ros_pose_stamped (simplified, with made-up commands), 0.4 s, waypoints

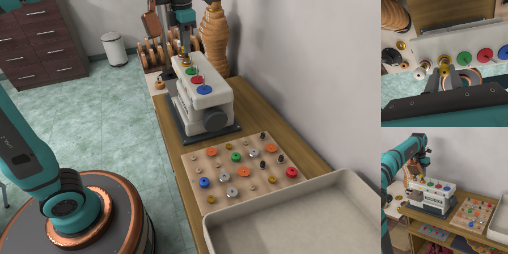R 619 12 228, 0 0 -100, -15 -99 0, 25. Camera 300 -634 530, 32 67 -67, 87 -49 -8
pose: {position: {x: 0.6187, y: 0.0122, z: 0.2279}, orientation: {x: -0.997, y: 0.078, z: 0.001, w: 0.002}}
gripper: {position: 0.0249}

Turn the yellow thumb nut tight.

pose: {position: {x: 0.6187, y: 0.0120, z: 0.2279}, orientation: {x: -0.891, y: 0.453, z: 0.001, w: 0.001}}
gripper: {position: 0.0000}
